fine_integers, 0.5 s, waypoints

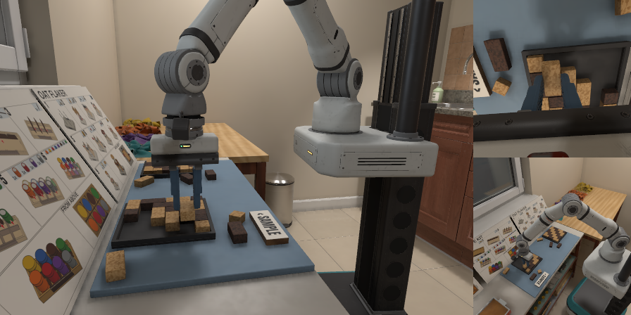R 487 421 72, 0 0 -100, 99 14 0, 24. Camera 432 945 278, -6 -97 -23, -100 6 1
48699,42127,7209,-20563,-23688,30,2428

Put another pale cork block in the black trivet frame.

48764,42500,6524,-20549,-23683,-34,30
